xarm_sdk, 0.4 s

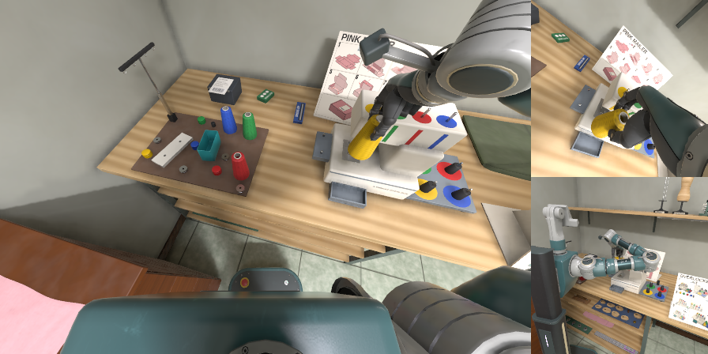R 410 -241 273, 1 0 -100, 94 -35 1, 36, tips 15 19 124, 24 70 125, 6 71 125, -10 43 56, -22 42 51. Base. Head 0 59. Camera 120 -5 541, 52 0 -86, 0 -100 0
arm.set_servo_cartesian([409.5, -241.4, 273.1, 179.4, -0.1, 69.6])
arm.set_gripper_position(317)
arm.move_thumb(15.2, 19.5, 124.4)
arm.move_index(24.0, 69.6, 125.4)
arm.move_middle(6.3, 70.8, 125.3)
arm.move_ring(-9.8, 42.9, 55.7)
arm.move_little(-21.8, 41.6, 51.1)
base.move(0.0, 0.0, 0.0)
head.move(-0.1, 58.8)

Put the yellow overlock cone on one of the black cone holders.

arm.set_servo_cartesian([374.1, -339.1, 281.3, 179.5, 0.1, 69.6])
arm.set_gripper_position(188)
arm.move_thumb(16.8, 35.5, 121.3)
arm.move_index(22.9, 62.4, 123.6)
arm.move_middle(6.1, 64.4, 123.3)
arm.move_ring(-10.1, 42.9, 55.6)
arm.move_little(-21.4, 41.4, 51.4)
